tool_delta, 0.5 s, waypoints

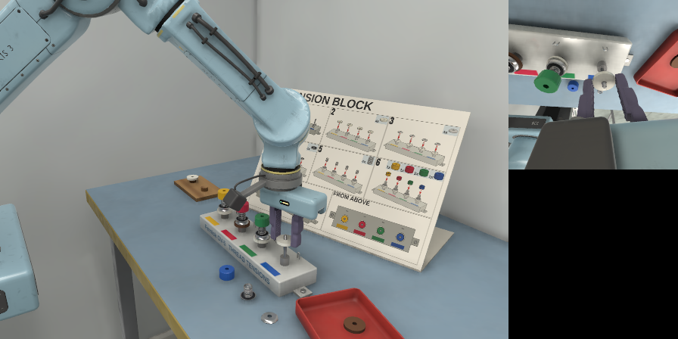R 42 342 637, -1 100 0, 78 1 -63, 29. Camera 427, 0 34 94, 100 0 0

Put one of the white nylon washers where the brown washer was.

R500500528500500500515
